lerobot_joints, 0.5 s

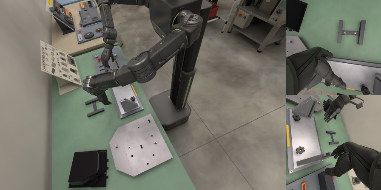R joints 100 38 -119 119 54 -52 56, 470 -88 1075, -3 -19 -98, 79 60 -14, 40, tips 13 13 104, 17 66 105, 3 66 105, -10 66 102, -23 67 92. L joints 88 26 -115 63 112 -68 78, 562 134 1026, -50 -55 -67, -44 -50 75, 81, tips 13 11 103, 17 -89 104, 3 -90 105, -11 -90 102, -24 -88 86. Torso joints 892. Base. Camera 469 699 1701, -13 -56 -82, -92 38 -11
{"right_j1.pos": 100.2, "right_j2.pos": 37.9, "right_j3.pos": -119.2, "right_j4.pos": 119.0, "right_j5.pos": 54.4, "right_j6.pos": -52.4, "right_j7.pos": 56.3, "right_grip.pos": 50, "right_thumb_x.pos": 12.7, "right_thumb_y.pos": 12.7, "right_thumb_z.pos": 104.2, "right_index_x.pos": 17.5, "right_index_y.pos": 65.8, "right_index_z.pos": 105.4, "right_middle_x.pos": 3.4, "right_middle_y.pos": 65.6, "right_middle_z.pos": 105.4, "right_ring_x.pos": -10.4, "right_ring_y.pos": 65.7, "right_ring_z.pos": 102.0, "right_little_x.pos": -23.0, "right_little_y.pos": 67.5, "right_little_z.pos": 92.0, "left_j1.pos": 88.0, "left_j2.pos": 26.1, "left_j3.pos": -114.7, "left_j4.pos": 62.9, "left_j5.pos": 112.4, "left_j6.pos": -68.4, "left_j7.pos": 78.3, "left_grip.pos": 100, "left_thumb_x.pos": 12.7, "left_thumb_y.pos": 10.6, "left_thumb_z.pos": 103.2, "left_index_x.pos": 17.4, "left_index_y.pos": -89.0, "left_index_z.pos": 104.3, "left_middle_x.pos": 3.4, "left_middle_y.pos": -89.8, "left_middle_z.pos": 105.2, "left_ring_x.pos": -10.6, "left_ring_y.pos": -89.7, "left_ring_z.pos": 102.2, "left_little_x.pos": -23.7, "left_little_y.pos": -87.9, "left_little_z.pos": 85.7, "t1.pos": 892.1, "forward.pos": 0.0, "left.pos": 0.0, "turn_left.pos": 0.0}

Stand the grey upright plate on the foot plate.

{"right_j1.pos": 101.2, "right_j2.pos": 36.2, "right_j3.pos": -116.2, "right_j4.pos": 111.0, "right_j5.pos": 71.1, "right_j6.pos": -57.8, "right_j7.pos": 64.2, "right_grip.pos": 50, "right_thumb_x.pos": 13.3, "right_thumb_y.pos": 12.5, "right_thumb_z.pos": 104.3, "right_index_x.pos": 17.4, "right_index_y.pos": 65.9, "right_index_z.pos": 105.4, "right_middle_x.pos": 3.5, "right_middle_y.pos": 65.3, "right_middle_z.pos": 105.5, "right_ring_x.pos": -10.4, "right_ring_y.pos": 65.8, "right_ring_z.pos": 102.0, "right_little_x.pos": -22.9, "right_little_y.pos": 67.5, "right_little_z.pos": 92.0, "left_j1.pos": 88.1, "left_j2.pos": 26.2, "left_j3.pos": -114.7, "left_j4.pos": 63.1, "left_j5.pos": 112.4, "left_j6.pos": -68.4, "left_j7.pos": 78.4, "left_grip.pos": 100, "left_thumb_x.pos": 12.6, "left_thumb_y.pos": 10.4, "left_thumb_z.pos": 103.3, "left_index_x.pos": 17.3, "left_index_y.pos": -89.1, "left_index_z.pos": 104.5, "left_middle_x.pos": 3.8, "left_middle_y.pos": -89.2, "left_middle_z.pos": 104.9, "left_ring_x.pos": -10.1, "left_ring_y.pos": -89.1, "left_ring_z.pos": 102.6, "left_little_x.pos": -23.7, "left_little_y.pos": -87.9, "left_little_z.pos": 85.7, "t1.pos": 891.1, "forward.pos": 0.1, "left.pos": -0.1, "turn_left.pos": 0.0}
